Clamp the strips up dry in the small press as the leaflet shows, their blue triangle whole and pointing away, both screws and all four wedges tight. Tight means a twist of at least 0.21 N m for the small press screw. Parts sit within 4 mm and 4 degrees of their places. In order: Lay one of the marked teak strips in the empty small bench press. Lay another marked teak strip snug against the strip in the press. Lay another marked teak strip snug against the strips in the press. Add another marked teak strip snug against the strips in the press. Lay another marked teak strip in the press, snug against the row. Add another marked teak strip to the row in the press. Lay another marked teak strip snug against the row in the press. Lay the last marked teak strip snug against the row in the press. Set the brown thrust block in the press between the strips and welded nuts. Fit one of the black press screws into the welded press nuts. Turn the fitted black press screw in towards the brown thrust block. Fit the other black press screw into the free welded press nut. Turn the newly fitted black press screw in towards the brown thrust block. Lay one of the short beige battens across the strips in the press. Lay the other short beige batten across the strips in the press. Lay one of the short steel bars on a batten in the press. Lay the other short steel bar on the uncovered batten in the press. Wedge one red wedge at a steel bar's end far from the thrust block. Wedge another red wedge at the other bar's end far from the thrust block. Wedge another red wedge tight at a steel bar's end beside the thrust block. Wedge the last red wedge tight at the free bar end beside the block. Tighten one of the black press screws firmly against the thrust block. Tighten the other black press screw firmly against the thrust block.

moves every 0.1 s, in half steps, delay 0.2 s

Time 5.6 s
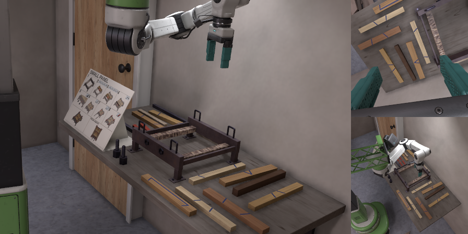C520 R553587626500600500459500591094e516565690

B504499497
hold
hold
hold
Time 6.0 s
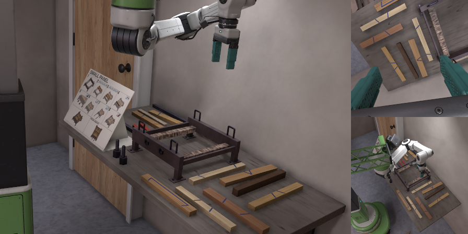C520 R556587624500600500460500592094e519565689

hold
E501505
E503526
E505553
E507575
E507576
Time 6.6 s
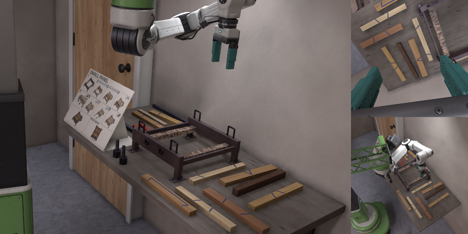C520 R556587624500600500460500592094e519565689

E506555
hold
hold
hold
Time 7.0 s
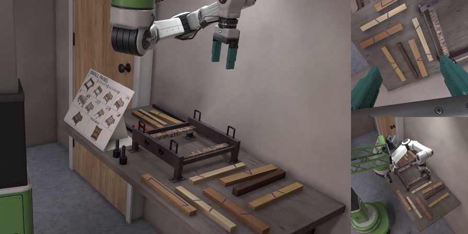C520 R555587625500600500460500592094e519565689

hold
hold
hold
R509520504500500500460
R518546511500498500460e487518507
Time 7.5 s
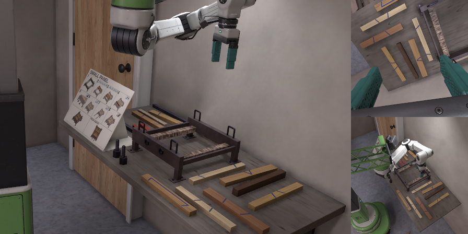C520 R555587625500600500460500592094e519565689

R530574519500496500460
R537592523e477526509
R543604524500496500461e474514511
R544608526500496500500e479514508
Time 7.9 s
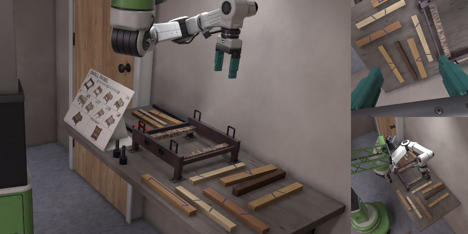C520 R561601628500600500458500591081e516571690

R544610526500494498500e488518502
R546608526500494498500e496524499
R546608528500494498500e499538496
R546610528500494498500e502554491
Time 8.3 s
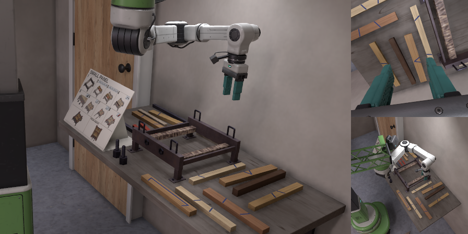C520 R571624633499600500455500589051e513574691

R546608526500494500500e507558486
R546606526500494500500e509562482
R546608526500494498500e508568478
R544610526502494498500
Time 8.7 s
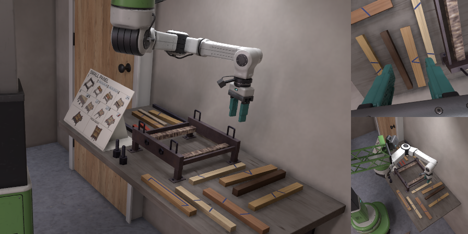C520 R580647639499600500451500587051e515586689

R546608526502494500500
R546608526500494500500
R546608526500494498500e522548467
R546608526500494498500e527544462
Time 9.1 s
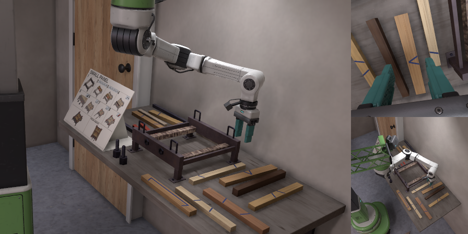C520 R590670645499600500447500585051e518599683

R545604524e530542457
R541596522502496498500e532540455
R532576518502496498500
R525552511
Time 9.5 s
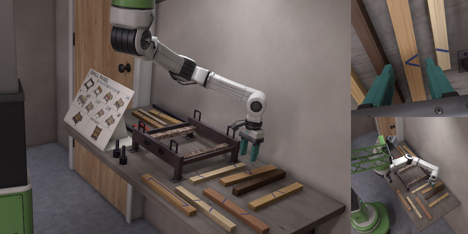C520 R599692650499600500444500583051e524608674

R513526506
hold
hold
hold
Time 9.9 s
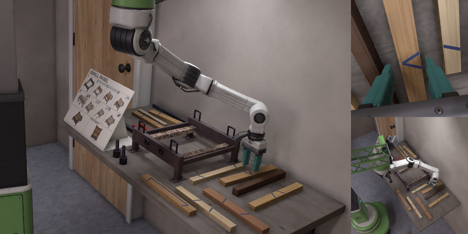C520 R602700652500600500444500583051e527611670

hold
hold
hold
R502498500
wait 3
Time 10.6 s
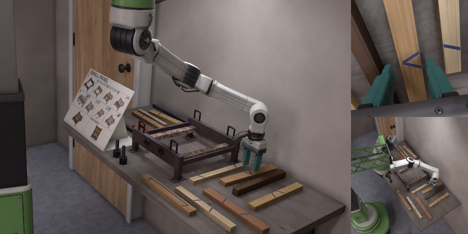C520 R602699652500600500444500583051e527611670

R498514500
R498528502
R498536500
R500532500
R500530500
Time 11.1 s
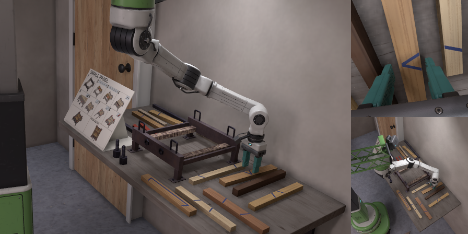C520 R602702652500600500443500583051e527613669

R500526500
R500516500
hold
hold
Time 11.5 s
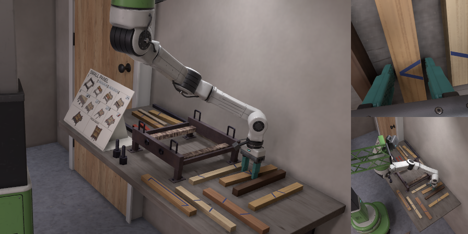C520 R602709652500600500444500583051e528616665

R500498500500500500460
R500500500500500500460
R500500500500500500460
R500500498500500500460
R500498500500500500460
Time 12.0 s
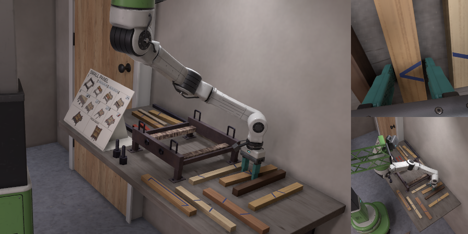C520 R602710652500600500443500583044e528616665

hold
R498494500
R500476500
R500454500e496476523
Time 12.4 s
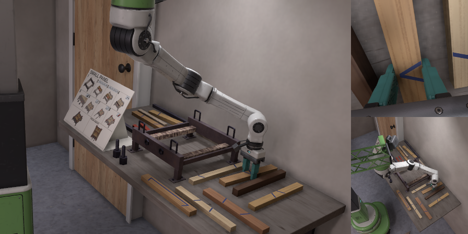C520 R602709652500600500444500583039e528616665

R502430500e494464532
R500416500e493458536
R500424500
R498446500
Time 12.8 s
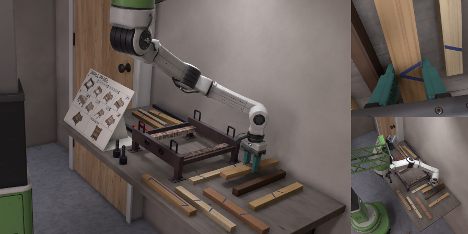C520 R602697652500600500443500583039e526610671

R500472498
R500488500
hold
hold
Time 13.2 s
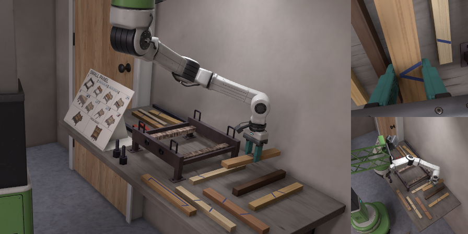C520 R602689652500600500444500583039e526607674

R493478507500486500500
R485454517500472500500
R470432536500458500500
R457422551500450500500e447470549
R447418563500446500500e435466554
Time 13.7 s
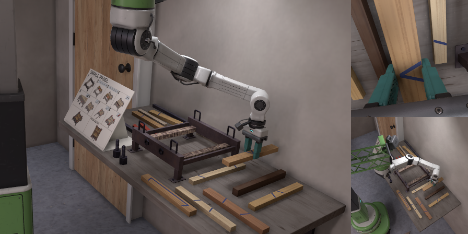C520 R600683654500600500433500574039e521604678

R440422569498446500500e430470548
R435428576498444502500e425472543
R432434581500442502500e424474537
R431442583500442500500e421480532
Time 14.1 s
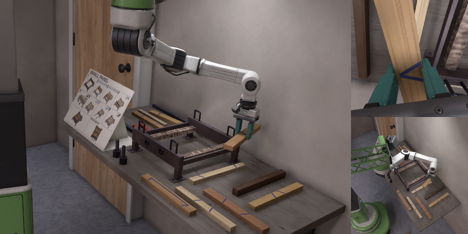C520 R590669666501600500412500548039e510599686

R431452583500440500500e420486526
R429468583500440500500e422492519
R429484583500440502500e425498513
R432508581500440500500e432508505
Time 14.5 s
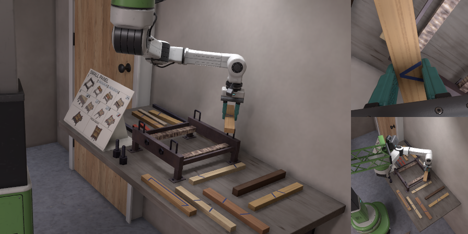C520 R576657683500600500400500507039e494595693

R437534576500440500500e440520497
R447566561500448500500e455534490
R460590547500456500500e472546483
R475604529500466500500e488552478
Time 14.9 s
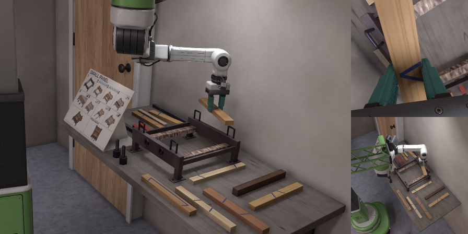C520 R560660702500600500409500459039e477598694

R485602517502476500500e500550478
R493584507502486500500
R498564502
R500546500500498500500
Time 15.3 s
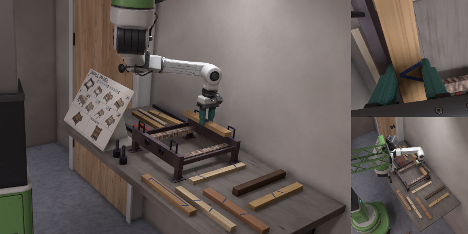C520 R556679707500600500420500440039e476607691

R500536500500498500510
R500520498500500500505
hold
hold
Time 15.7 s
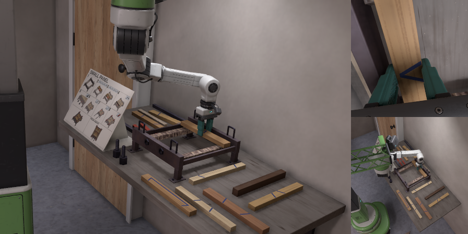C520 R555691708500600500422500438039e477613687

hold
hold
hold
hold
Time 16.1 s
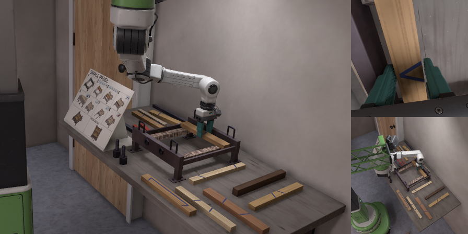C520 R555691708500600500421500438044e477613687

R500476500
R502452498e493476514
R507434486e495468517
R518434468
R536446444
